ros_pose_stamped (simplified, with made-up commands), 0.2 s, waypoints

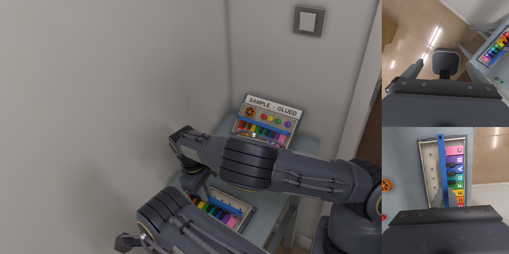R 457 -297 60, -19 9 -98, 45 89 0, 13. L 444 39 264, 0 0 -100, 0 -100 0, 110. Base. Camera 324 285 901, 18 -71 -68, -98 -13 -12
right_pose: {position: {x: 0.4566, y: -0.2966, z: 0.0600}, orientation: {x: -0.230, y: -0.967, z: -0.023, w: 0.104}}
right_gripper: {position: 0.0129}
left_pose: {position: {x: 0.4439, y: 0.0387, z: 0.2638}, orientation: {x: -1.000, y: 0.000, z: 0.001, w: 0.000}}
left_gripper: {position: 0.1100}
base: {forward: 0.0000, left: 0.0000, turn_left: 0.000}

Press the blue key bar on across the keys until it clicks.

right_pose: {position: {x: 0.4563, y: -0.2977, z: 0.0592}, orientation: {x: -0.229, y: -0.968, z: -0.023, w: 0.104}}
right_gripper: {position: 0.0002}
left_pose: {position: {x: 0.4439, y: 0.0389, z: 0.2638}, orientation: {x: -1.000, y: 0.000, z: 0.000, w: 0.000}}
